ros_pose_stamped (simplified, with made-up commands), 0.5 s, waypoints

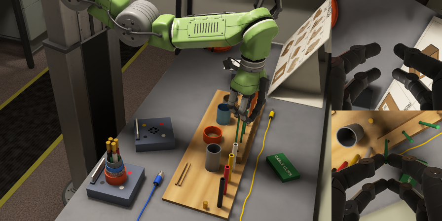R 562 -99 979, 1 0 -100, 29 96 0, 1, tips 18 -9 147, 18 8 147, -18 6 146, -18 -6 146. L 354 575 957, 0 -1 -100, 82 58 0, 15, tips 18 16 147, 18 -15 147, -18 -15 147, -18 15 147. Base. Camera 841 -904 1626, -44 66 -61, 83 55 0
right_pose: {position: {x: 0.5619, y: -0.0988, z: 0.9793}, orientation: {x: 0.144, y: 0.990, z: 0.001, w: 0.003}}
right_gripper: {position: 0.0014}
right_thumb: {thumb_x: 0.0184, thumb_y: -0.0092, thumb_z: 0.1465}
right_index: {index_x: 0.0184, index_y: 0.0082, index_z: 0.1468}
right_middle: {middle_x: -0.0184, middle_y: 0.0065, middle_z: 0.1463}
right_ring: {ring_x: -0.0184, ring_y: -0.0062, ring_z: 0.1464}
left_pose: {position: {x: 0.3542, y: 0.5750, z: 0.9571}, orientation: {x: 0.460, y: 0.888, z: -0.004, w: 0.003}}
left_gripper: {position: 0.0150}
left_thumb: {thumb_x: 0.0184, thumb_y: 0.0155, thumb_z: 0.1466}
left_index: {index_x: 0.0184, index_y: -0.0154, index_z: 0.1468}
left_middle: {middle_x: -0.0184, middle_y: -0.0154, middle_z: 0.1468}
left_ring: {ring_x: -0.0184, ring_y: 0.0154, ring_z: 0.1468}
base: {forward: 0.0000, left: 0.0000, turn_left: 0.000}

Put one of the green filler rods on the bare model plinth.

right_pose: {position: {x: 0.4996, y: -0.1018, z: 0.9852}, orientation: {x: -0.017, y: 1.000, z: 0.000, w: 0.001}}
right_gripper: {position: 0.0000}
right_thumb: {thumb_x: 0.0184, thumb_y: -0.0055, thumb_z: 0.1449}
right_index: {index_x: 0.0184, index_y: 0.0020, index_z: 0.1445}
right_middle: {middle_x: -0.0184, middle_y: 0.0018, middle_z: 0.1443}
right_ring: {ring_x: -0.0184, ring_y: -0.0016, ring_z: 0.1443}
left_pose: {position: {x: 0.3542, y: 0.5749, z: 0.9573}, orientation: {x: 0.461, y: 0.888, z: -0.003, w: 0.003}}
left_gripper: {position: 0.0152}
left_thumb: {thumb_x: 0.0184, thumb_y: 0.0162, thumb_z: 0.1459}
left_index: {index_x: 0.0184, index_y: -0.0157, index_z: 0.1469}
left_middle: {middle_x: -0.0184, middle_y: -0.0157, middle_z: 0.1469}
left_ring: {ring_x: -0.0184, ring_y: 0.0157, ring_z: 0.1469}
base: {forward: -0.0001, left: -0.0001, turn_left: 0.000}
